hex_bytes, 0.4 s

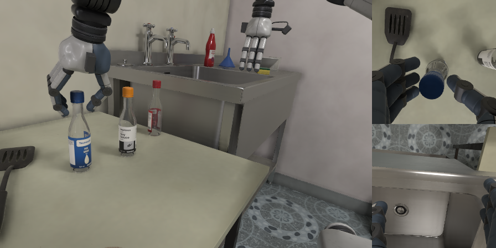R 231 36 814, 0 100 0, -40 0 -92, 126, tips 0 -75 145, 23 74 147, 0 74 147, -23 74 147. L -222 136 495, -26 94 20, 84 12 54, 36, tips 0 27 144, 23 -27 146, 0 -27 146, -23 -27 146. Camera 296, 3 31 95, 100 -9 0

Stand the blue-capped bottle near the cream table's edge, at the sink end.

800800800800800800000800800800800800800800800800800800800800800800800800800D568007B27F080083F7F380083F7F380083F7F3
